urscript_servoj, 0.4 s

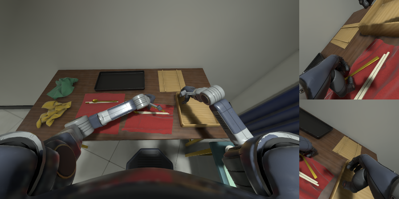R joints 77 42 -89 116 33 -73 34, 455 -212 132, 0 15 -99, 100 -1 0, 39, tips 15 20 125, 21 74 125, 4 74 125, -13 75 122, -27 76 110. L joints 29 40 -90 90 16 -61 43, 469 -11 21, -1 0 -100, -91 41 1, 10, tips 17 -29 107, 18 -65 108, 6 -43 75, -10 -40 66, -22 -39 60. Torso joints 645. Base. Head 0 57. Camera 103 -1 673, 54 0 -84, 0 -100 0
servoj([1.3391, 0.7385, -1.5585, 2.0218, 0.5703, -1.2826, 0.5879]) # right
rq_move(151) # right
set_thumb([0.015, 0.020, 0.125]) # right
set_index([0.021, 0.074, 0.125]) # right
set_middle([0.004, 0.074, 0.125]) # right
set_ring([-0.013, 0.075, 0.122]) # right
set_little([-0.027, 0.076, 0.110]) # right
servoj([0.4997, 0.6957, -1.5751, 1.5698, 0.2745, -1.0705, 0.7567]) # left
rq_move(228) # left
set_thumb([0.017, -0.029, 0.107]) # left
set_index([0.018, -0.065, 0.108]) # left
set_middle([0.006, -0.043, 0.075]) # left
set_ring([-0.010, -0.040, 0.066]) # left
set_little([-0.022, -0.039, 0.060]) # left
set_torso([0.645])
set_base([0.000, 0.000, 0.0000])
set_head([0.0016, 0.9988])

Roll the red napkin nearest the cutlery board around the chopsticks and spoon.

rq_move(150) # right
set_index([0.021, 0.073, 0.125]) # right
set_middle([0.004, 0.073, 0.125]) # right
servoj([0.5258, 0.6858, -1.5895, 1.5643, 0.2623, -1.0471, 0.7466]) # left
set_middle([0.006, -0.044, 0.075]) # left
set_little([-0.021, -0.039, 0.060]) # left
